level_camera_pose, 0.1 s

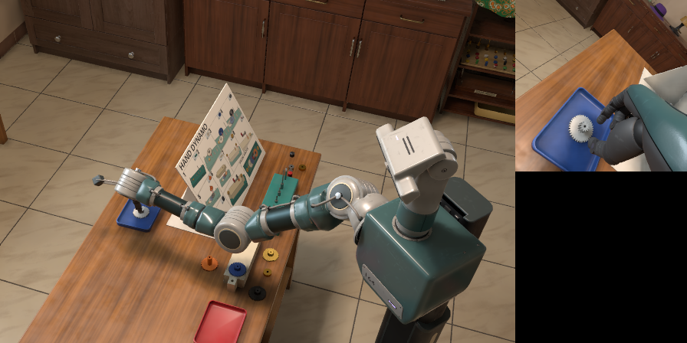R -273 1417 1280, -1 100 1, 14 -1 99, 12, tips 15 28 124, 15 66 125, 6 43 74, -10 40 66, -21 39 59. Base. Camera 1481, 4 70 71, 100 -6 0
R432854570499600501514499599012t500500500i500500500m500500500r500500500l500500500 B500500500

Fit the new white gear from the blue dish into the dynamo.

R432856570500600501514499599011t501500500i500499500r500499499
